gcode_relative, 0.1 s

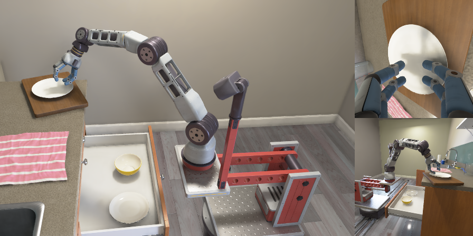R 983 -344 519, 54 21 -81, -76 -28 -58, 34, tips 18 -25 147, 18 25 147, -18 25 147, -18 -25 147. Base. Camera 713 1253 1390, -17 -80 -57, -98 16 7

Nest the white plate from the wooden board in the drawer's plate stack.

G91 G1 X-4.9 Y-2.7 Z-4.5 A0.0 B0.0 C0.0 S34.7
